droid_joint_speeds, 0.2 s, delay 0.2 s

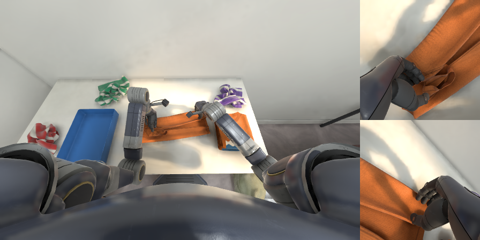R joints 58 27 -91 100 9 -66 30, 473 -113 25, 0 0 -100, 98 18 0, 29, tips 15 25 125, 21 69 125, 4 69 125, -12 70 122, -28 72 109. L joints -14 16 7 99 -2 -114 7, 373 147 51, -60 0 -80, -80 -1 60, 28, tips 15 -26 124, 21 -68 125, 4 -69 125, -13 -69 121, -28 -71 109. Torso joints 618. Base. Head 0 62. Camera 98 -1 660, 47 0 -88, 0 -100 0

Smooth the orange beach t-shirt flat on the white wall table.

[0.00, 0.00, 0.00, -0.02, 0.00, 0.02, 0.00, 0.69, 0.000, 0.000, 0.000, 0.000, 0.000, 0.000, 0.000, 0.000, 0.000, 0.000, 0.000, 0.000, 0.000, 0.000, 0.000, 0.00, -0.01, 0.00, -0.05, 0.01, 0.00, 0.00, 0.71, 0.000, 0.000, 0.000, 0.000, 0.000, 0.000, 0.000, 0.000, 0.000, 0.000, 0.000, 0.000, 0.000, 0.000, 0.000, 0.000, 0.000, 0.000, 0.00, 0.00, 0.00]
